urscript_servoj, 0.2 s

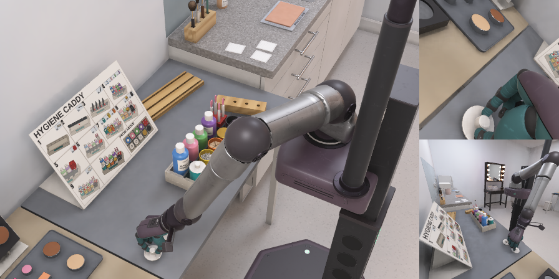R joints -74 73 -23 95 44 -13 11, 410 393 25, 2 1 -100, 97 26 2, 9, tips 15 26 124, 16 56 125, 6 43 74, -10 40 66, -21 39 59. Torso joints 812. Base. Camera -170 1067 1357, 35 -61 -71, -87 -49 0
servoj([-1.2881, 1.2789, -0.3952, 1.6557, 0.7738, -0.2311, 0.1943])
rq_move(231)
set_thumb([0.015, 0.026, 0.124])
set_index([0.016, 0.056, 0.125])
set_middle([0.006, 0.043, 0.074])
set_ring([-0.010, 0.040, 0.066])
set_little([-0.021, 0.039, 0.059])
set_torso([0.812])
set_base([0.000, 0.000, 0.0000])

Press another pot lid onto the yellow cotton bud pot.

servoj([-1.2881, 1.2807, -0.3947, 1.6550, 0.7739, -0.2317, 0.1945])
rq_move(255)
set_thumb([0.016, 0.039, 0.121])
set_index([0.018, 0.046, 0.121])
set_middle([0.006, 0.043, 0.071])
set_ring([-0.010, 0.041, 0.063])
set_little([-0.020, 0.039, 0.056])
set_base([0.000, 0.000, 0.0001])
